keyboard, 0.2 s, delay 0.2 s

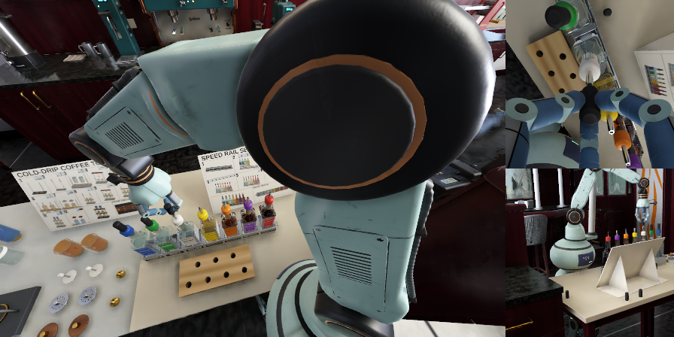R -242 447 224, 0 100 0, 64 0 77, 12, tips 0 -14 145, 12 7 145, -14 7 146. Base. Camera 1552, 0 77 63, 100 0 0

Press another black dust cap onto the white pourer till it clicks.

> a2 f1 x12 thumb 0 7 -5 index -8 -5 -7 middle 8 -5 -8
